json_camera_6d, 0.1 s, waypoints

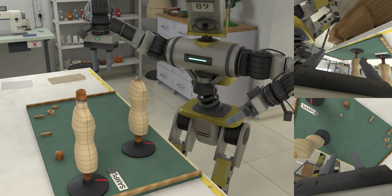R -156 -105 1147, 0 93 37, -92 -15 36, 44. L 292 55 1076, -62 46 63, -56 31 -77, 105. Base. Camera 613, 0 -93 -38
{"right": {"position": [-0.156, -0.105, 1.147], "rotation": [-0.385, 0.345, -0.856, -0.923, -0.146, 0.357], "gripper": 0.044}, "left": {"position": [0.292, 0.055, 1.076], "rotation": [0.552, 0.831, -0.070, -0.559, 0.306, -0.770], "gripper": 0.105}, "base": [0.000, 0.000, 0.000]}

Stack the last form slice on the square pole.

{"right": {"position": [-0.199, -0.087, 1.190], "rotation": [-0.645, 0.286, -0.709, -0.764, -0.242, 0.598], "gripper": 0.044}, "left": {"position": [0.292, 0.055, 1.076], "rotation": [0.552, 0.831, -0.070, -0.559, 0.307, -0.770], "gripper": 0.105}, "base": [0.000, 0.000, 0.000]}
